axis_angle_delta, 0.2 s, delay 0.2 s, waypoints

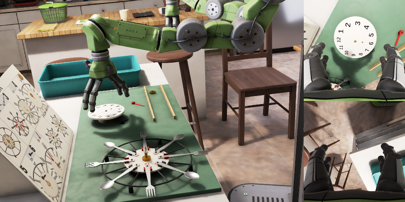R 517 -466 985, 0 0 -100, 0 100 0, 126, tips 18 -74 147, 18 74 147, -18 74 147, -18 -74 147. L 626 289 910, -1 0 -100, -50 -87 0, 126, tips 18 79 144, 18 -79 144, -18 -79 143, -18 79 143. Base. Camera 171 1389 1362, 24 -90 -37, -97 -23 -8

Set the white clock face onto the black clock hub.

right position: -0.1 0.0 0.0; index: 0.0 0.0 0.0; middle: 0.0 0.0 0.0; ring: 0.0 0.0 0.0
left position: 1.2 -0.9 -1.4; rotation: -0.02 -0.10 -0.99 4.9; thumb: 0.0 -0.1 -0.1; index: 0.0 0.0 0.0; middle: 0.0 0.0 0.0; ring: 0.0 0.0 0.0
base: 0.0 0.0 0.0
